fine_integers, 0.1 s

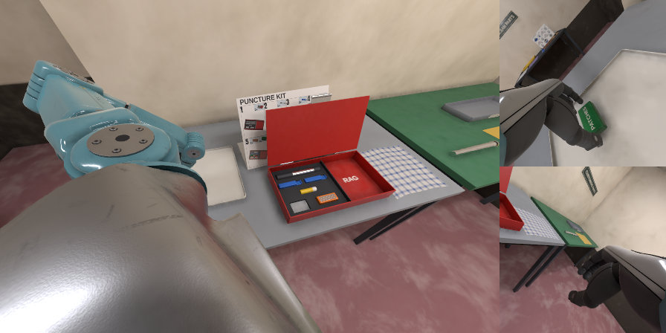R 540 -251 174, 34 3 -94, 94 9 34, 37, tips 15 21 124, 21 73 125, 4 73 125. L 85 551 33, 1 0 -100, 90 -44 0, 50, tips 15 -2 124, 15 -91 126, 6 -44 74. Base. Head 57 49. Camera 104 65 581, 36 55 -75, 84 -54 0
54017,-25150,17390,19362,21381,3757,3688,1531,2082,12392,2105,7287,12509,417,7252,12507,8513,55057,3291,26668,16568,83,5028,1517,-217,12429,1488,-9120,12563,633,-4369,7412,0,0,0,9945,8532

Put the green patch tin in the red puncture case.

54011,-25146,17423,19358,21381,3763,3721,1543,2061,12394,2102,7307,12512,420,7271,12513,8512,55056,2691,26671,16564,73,5023,1514,-314,12426,1493,-9143,12561,631,-4347,7374,11,-29,2,9926,8531
